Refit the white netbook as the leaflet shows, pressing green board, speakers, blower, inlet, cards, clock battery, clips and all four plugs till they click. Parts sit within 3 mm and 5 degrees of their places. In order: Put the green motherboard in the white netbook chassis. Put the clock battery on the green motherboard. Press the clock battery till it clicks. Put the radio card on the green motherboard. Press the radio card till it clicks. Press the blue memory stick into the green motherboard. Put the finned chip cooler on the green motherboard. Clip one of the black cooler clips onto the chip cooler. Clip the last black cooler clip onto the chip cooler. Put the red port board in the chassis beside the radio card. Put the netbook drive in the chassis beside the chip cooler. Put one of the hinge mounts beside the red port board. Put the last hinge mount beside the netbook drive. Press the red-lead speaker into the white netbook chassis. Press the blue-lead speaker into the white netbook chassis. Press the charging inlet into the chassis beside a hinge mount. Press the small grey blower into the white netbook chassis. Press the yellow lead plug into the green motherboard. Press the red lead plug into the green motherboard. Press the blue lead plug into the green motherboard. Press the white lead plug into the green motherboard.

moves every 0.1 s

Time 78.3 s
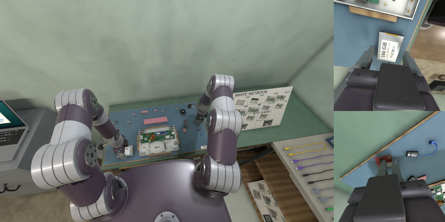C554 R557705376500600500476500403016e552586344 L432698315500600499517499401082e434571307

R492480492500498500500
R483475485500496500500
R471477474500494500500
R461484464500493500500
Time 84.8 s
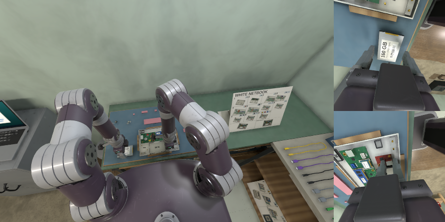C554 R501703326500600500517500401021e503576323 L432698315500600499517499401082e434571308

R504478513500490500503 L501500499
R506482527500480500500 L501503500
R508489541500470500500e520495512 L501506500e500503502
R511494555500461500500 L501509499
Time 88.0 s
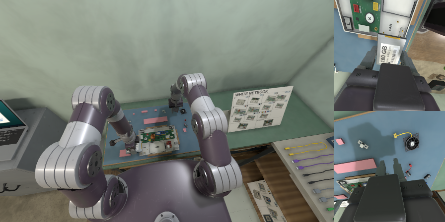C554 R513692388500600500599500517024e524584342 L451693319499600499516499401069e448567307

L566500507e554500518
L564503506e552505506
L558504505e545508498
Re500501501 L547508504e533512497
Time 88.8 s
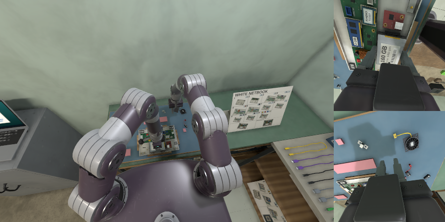C554 R513692388500600500599500517024e523584342 L483701324499600499516499401069e477575311

hold
hold
hold
hold
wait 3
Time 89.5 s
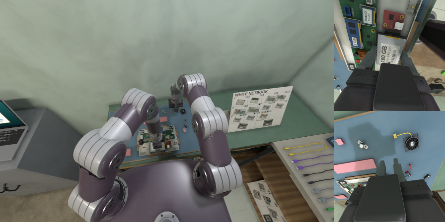C554 R513692388500600500599500517024e523584342 L483701324500600499516499401069e477576311

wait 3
L499499499
L499500499
L499502499
L499503499
L499504499
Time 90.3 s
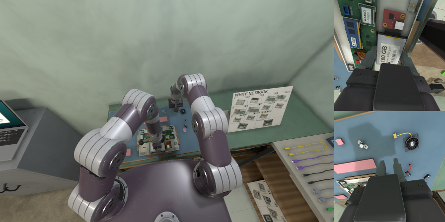C554 R513692388500600500599500517024e523584342 L483703324500600499516499401069e477577312

L499504499
L499503499
L500502499
L500501499
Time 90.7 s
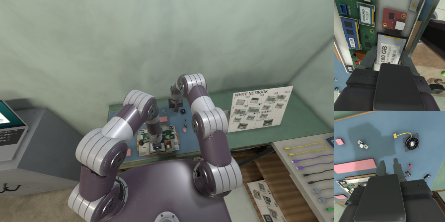C554 R513692388500600500599500517024e524584342 L483704324499600499516499401069e477579312

hold
hold
L500500499501500500510
L500500499501500500505
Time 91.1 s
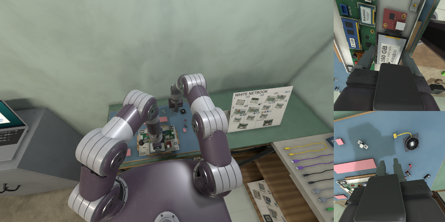C554 R513692388500600500599500517024e523584342 L483704324500600499516500401079e477579312

hold
hold
hold
hold
R494500502500495500500 L499495499
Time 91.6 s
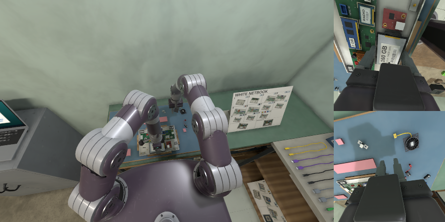C554 R512692388500600500598500518024e523584342 L483704324499600499516499401074e477579312

R486501505500488500500 L498489500500499500500
R474502510500477500500 L491483506500497500500
R465503515500467500500 L483480514500495500460
R461507516501465500500 L470484523500492500460
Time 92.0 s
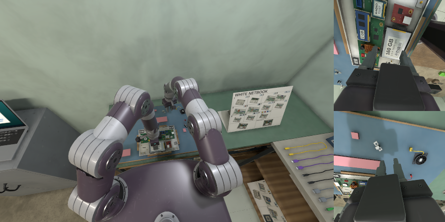C554 R500694394500600499584500554024e518591343 L478697329500600499522499402050e473573312

R465510514501469500500 L459492533500489500460
R476510509501479500500 L452497539500486500489
R487508505501488500500 L448499543500485501500
R495504501501495501500 L447499543500484501500
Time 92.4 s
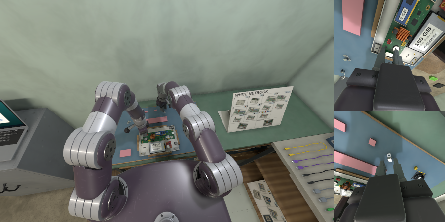C554 R492698397501600500566499575024e512602343 L457696345501600499541498409024e457574318

L446499544501484501500
R501500499500500500500 L446499544501484501500
L448500542500485501500
L455503537500487501500
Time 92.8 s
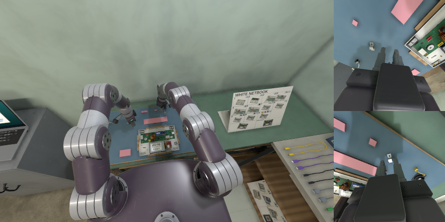C554 R492699397501600500566500575024e512603343 L435696364501600498561498421024e441581324

L464506529501490501500
L477507518501493501500
L488506509501496501500
L496504503
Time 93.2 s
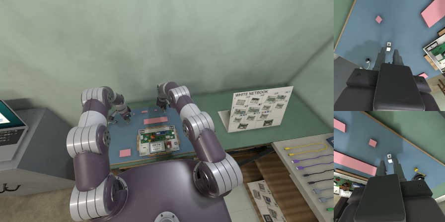C554 R492699397501600500566499575024e513603343 L426699371501600498568498426024e434589326

hold
L501500499
hold
hold
R501502499500499500500
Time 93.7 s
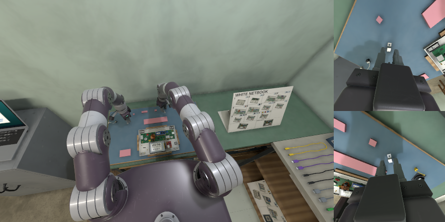C554 R492699397501600500566500575024e512603343 L426700371500600499568499426024e434589326

R501506499
R502509500500498500500
R502510500
R501508499
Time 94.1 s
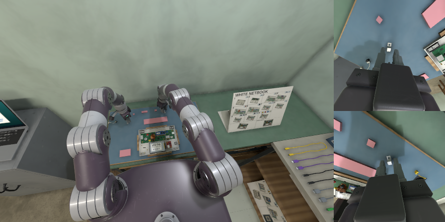C554 R492703398501600500564500577024e513607343 L426700371500600499568499426024e434589326

R501506498
hold
R500500499
hold
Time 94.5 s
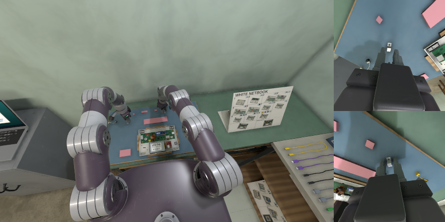C554 R492705397501600500564500576024e513609344 L426700371500600499568499426024e434589326

hold
R501499499501500500475
hold
hold
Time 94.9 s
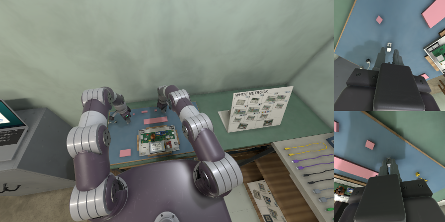C554 R492705397501600501564499576010e512608343 L426700371500600499568499426024e434589326

hold
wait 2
R501494498
R501488497500499500500
R503480489499496500500
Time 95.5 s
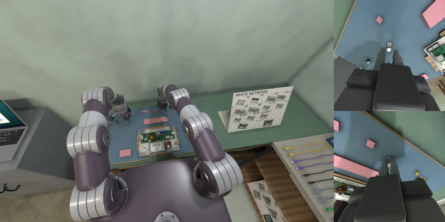C554 R492702397501600501564499577010e512605343 L426700371500600499568499426024e434589326

R506475477499493500500
R511477462500488500500
R515484448500484500500
R517491438499480500500
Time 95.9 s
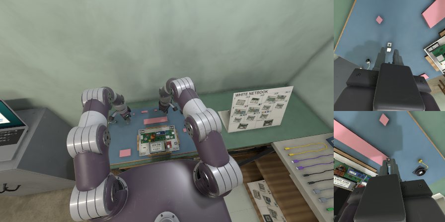C554 R496694382500600502550498587010e514585338 L426700371501600499568499426024e434589326

R518496433498478499500
R518499431498478499500
R518500432499478499500
R519500432499478500500
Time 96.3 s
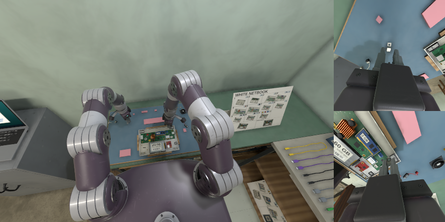C554 R504693354500600501520499598010e515572329 L426700371501600499568499426024e434589327

R519500432499478500500e499486486 Le500501499
R517503440499481499500
R514507449499484499500
R510511462500488499500
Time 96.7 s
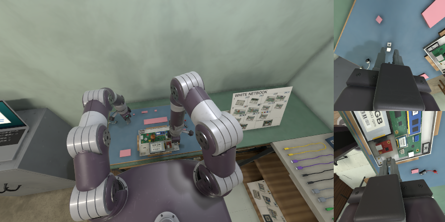C554 R511696329500600501491499600010e514570323 L426701371501600499568499426024e434591327

R507513475500492500500 L500499500
R504511487
R502506495500499500500
R501502499e518506465
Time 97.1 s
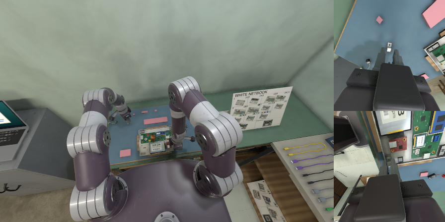C554 R513701323500600501484499599010e513574323 L426701371500600499568499426024e434591327

R500500499e519504465
Re519503465
Re519503465
Re519503465
Re519503465
Re519503465
Re519503465
Re519503465
Re519503465
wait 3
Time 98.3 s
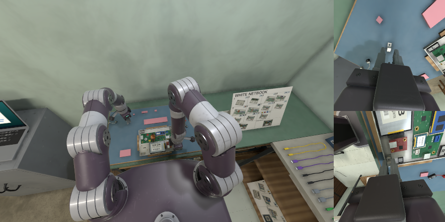C554 R513701323500600501484499599010e512574323 L426701371500600499568499426024e434591327

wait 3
R500500500
R500502500
R501504500
R501504499
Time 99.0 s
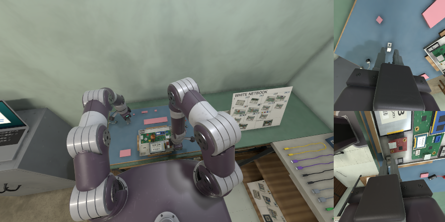C554 R513702323500600501484499599010e512575324 L426701371500600499568499426024e434591327

R500504499
R500504499
hold
R500501499
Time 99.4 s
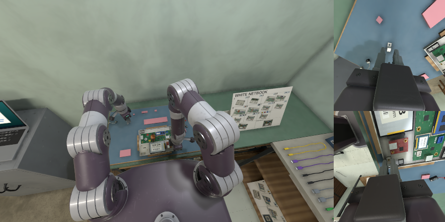C554 R513704323500600501484499599010e512577324 L426701371500600499568499426024e434591327

hold
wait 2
R500500499
R500501499
R500502499
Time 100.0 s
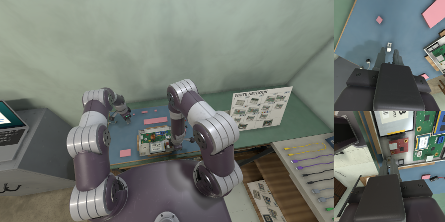C554 R513704323500600501484499599010e512577324 L426701371500600499568499426024e434591327

hold
hold
R500501499
hold
hold
R500499499
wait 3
R500500499500500500510
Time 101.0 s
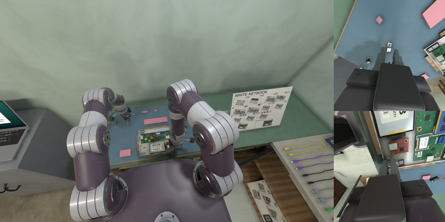C554 R513704323500600501484499599010e511578324 L426700371500600499568499426024e434591327

R500500499500500500505
hold
hold
R501499499
hold
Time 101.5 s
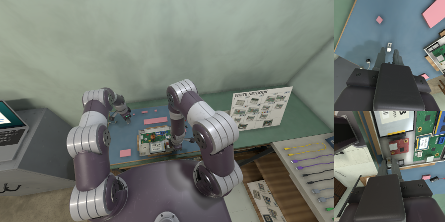C554 R513704323500600501484499599015e512578324 L426701371500600499568499426024e434591327

hold
R500495500
R501490500
R503484504500502500500
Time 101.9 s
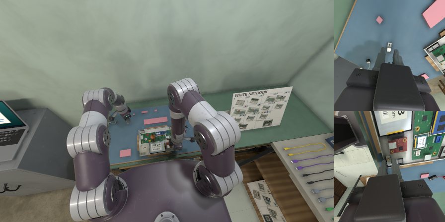C554 R513702323500600501484499599015e512576324 L426701371500600499568499426024e434591327

R505481509499507500510
R510485522499516500500 L501499499500498500500
R517492535500525500500 L501500499500497501500
R523497548500533500500 L501503500500496501500
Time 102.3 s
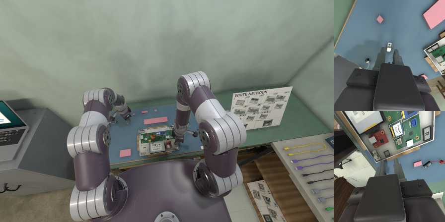C554 R519696335500600500512500599025e520570326 L426701371500600499570499428024e434591327

R527500557500539500500e530507521 L501506500500496500500e500504502
R528502559500542500500 L501508500
R528502556501540499500 L500510499
R522504545501532499500 L500508499
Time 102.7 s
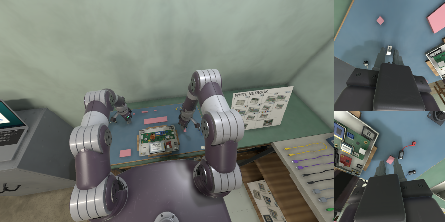C554 R528696357500600499561501580025e532573334 L426704371500600499572499430024e434593328

R516507532501523499500 L500506498
R509508518501513500500 L500502499
R503506507501505500500 L500500499
R501503501
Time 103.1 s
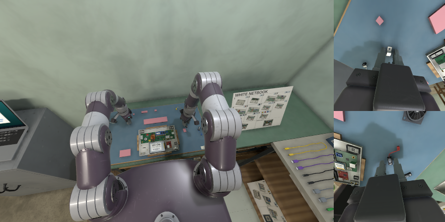C554 R533699367500600500577500564025e535579338 L426706371500600499572499430024e434594328

L500499499500500500476
hold
hold
hold
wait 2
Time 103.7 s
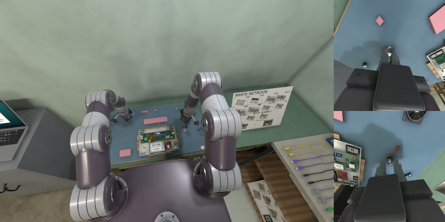C554 R533700367500600500577500564025e535579338 L426706371500600499572499430011e434594328

L500494498
L501488497
L505480490500503500500
R500499499 L511475480500506500500
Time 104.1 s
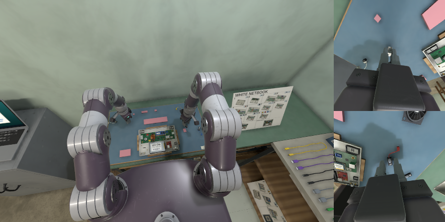C554 R533700367500600500577500564025e535579338 L427700368500600499570500428011e435589326

R500499499500501500500 L520478466500510500500
L527485453499514500500
R500499499500500500500 L531492444499517500500
L533497440499519500500
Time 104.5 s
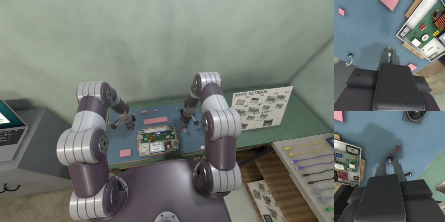C554 R533700367500600500577500564025e535579338 L439694349499600500553500415011e441575320

L534499438499519500500
L535500438499519500500
L533502441499518499500
L530504446499516499500
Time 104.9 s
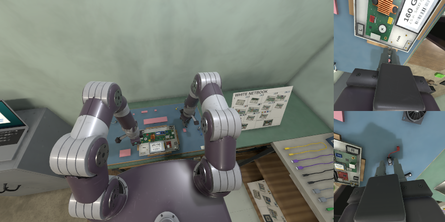C554 R532700367500600500577500564025e535579338 L454695324500600500528500404011e452569313

L523510457499513500500
L516515469499509500500
L508513483499505500500
L503508494
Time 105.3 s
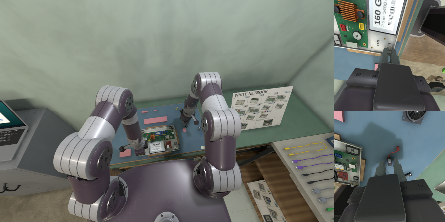C554 R532700367500600500577500564025e535579338 L460700313499600499517499401011e459573312

L500504497
Le493504468
Le493503468
Le493503467
Le493503468
Le493503468
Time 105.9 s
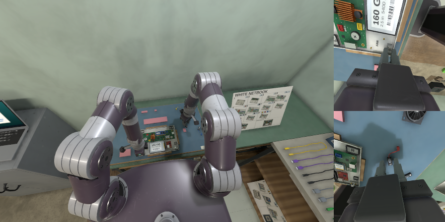C554 R532700367500600500577500564025e535579338 L460701313500600499517499401011e460574313

Le493503468
Le493503468
Le493503468
Le493503468
Le493503468
Le493503468
Le492503468
L499499500
Le492503468
Le493503468
L500500499
Le493503468
hold
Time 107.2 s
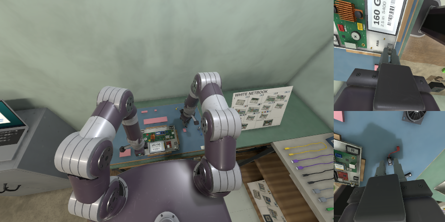C554 R532700367500600500577500564025e535579338 L460701313500600499517499401011e460574313

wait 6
L499501499
L499503499
L500505499
L500504499
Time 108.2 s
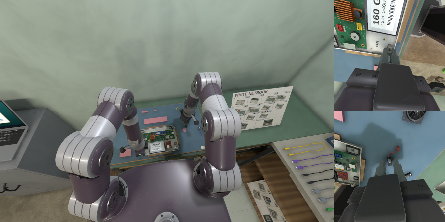C554 R532700367500600500577500564025e535579338 L460702313500600499517499401011e460575313

L500503499
L500502499
hold
L500500499
